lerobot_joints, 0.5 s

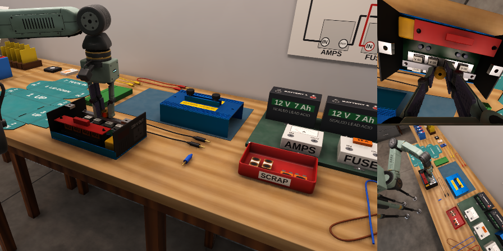R joints -68 107 70 128 65 94 104, 570 -5 873, 0 0 -100, -21 98 0, 25. Torso joints 543. Base. Camera 9 -541 1209, 80 39 -45, 45 -89 3
{"j1.pos": -68.0, "j2.pos": 106.9, "j3.pos": 70.4, "j4.pos": 128.3, "j5.pos": 64.7, "j6.pos": 94.0, "j7.pos": 103.9, "grip.pos": 21, "t1.pos": 543.4, "forward.pos": 0.0, "left.pos": 0.0, "turn_left.pos": 0.0}

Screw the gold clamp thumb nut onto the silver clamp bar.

{"j1.pos": -64.6, "j2.pos": 98.1, "j3.pos": 66.4, "j4.pos": 128.2, "j5.pos": 68.7, "j6.pos": 102.5, "j7.pos": 155.8, "grip.pos": 0, "t1.pos": 542.4, "forward.pos": 0.0, "left.pos": 0.1, "turn_left.pos": 0.0}
